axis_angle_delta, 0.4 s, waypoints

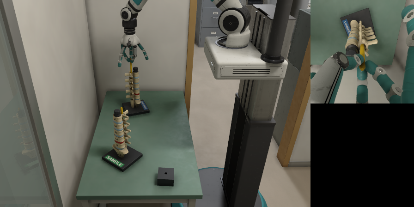R 543 -249 1071, 1 2 -100, 60 -80 -1, 5, tips 0 -10 146, 90 -29 145, 6 8 146, -6 9 146, -89 -29 146. Base. Camera 396 1250 1679, 1 -86 -51, -100 -1 0

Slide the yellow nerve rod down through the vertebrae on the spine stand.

position: 0.0 0.0 -4.0; rotation: -0.47 -0.88 0.04 0.2; gripper: 0.0; thumb: 0.0 1.4 -0.8; index: 0.0 0.0 0.0; middle: -0.8 -1.1 -0.8; ring: 0.8 -1.1 -0.8; little: -0.1 0.0 0.0
base: 0.0 0.0 0.0
